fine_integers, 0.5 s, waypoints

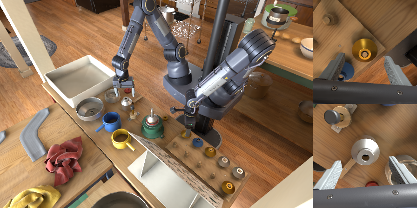R 429 -260 891, 0 0 -100, 71 -71 0, 86. L 344 149 859, 0 0 -100, -77 -64 0, 72. Base. Camera 883 454 1670, -49 -49 -72, -70 71 0
42925,-25975,89145,29007,12001,12,8586,34403,14869,85857,-28454,13294,-43,7231,0,0,0

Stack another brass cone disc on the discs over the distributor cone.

42930,-25980,89142,29010,12003,12,8586,34351,14897,81693,-28454,13294,-26,7231,-10,-21,-1
